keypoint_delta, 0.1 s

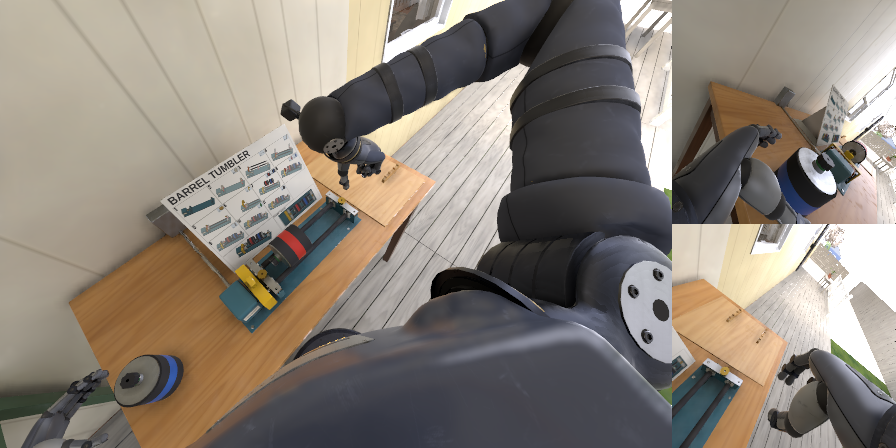R 43 391 369, 0 100 0, 67 0 74, 42, tips 15 18 124, 23 75 125, 6 75 125, -10 40 66, -22 39 60. L -519 630 -79, 82 27 51, 53 0 -85, 96, tips 15 18 119, 21 -112 120, 4 -112 122, -13 -113 118, -28 -110 98. Base. Camera 1555, 0 85 52, 100 0 0

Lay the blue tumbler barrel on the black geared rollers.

R500501501503499504497499497t500500500i500501501m500500500r500500499l500500499 L499505501500500500500500500t500500501i500500500m500500501r500500500l500500500 B500500500
